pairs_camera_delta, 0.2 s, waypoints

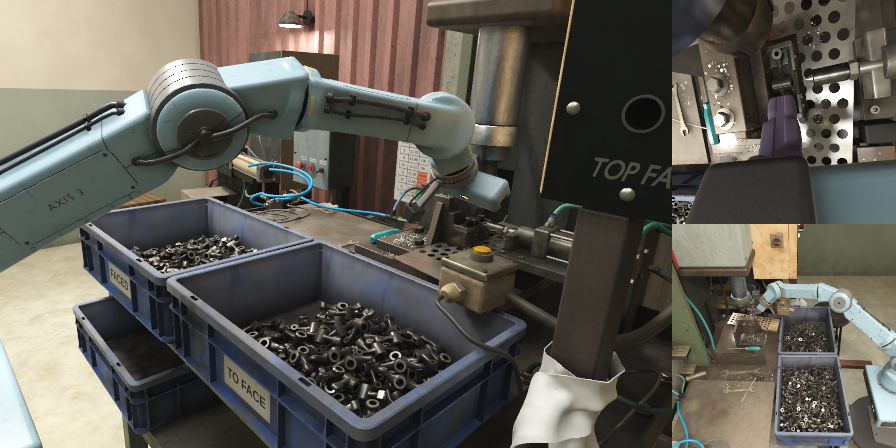R 222 -27 785, 40 57 71, 66 35 -66, 0. Base. Camera 396, 4 -96 -29

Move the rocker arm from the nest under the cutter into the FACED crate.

position x=+5 y=+8 z=+10 rotation rx=+0.1 ry=+0.1 rz=-0.1 | base forward=+0 left=+0 turn_left=+0.0
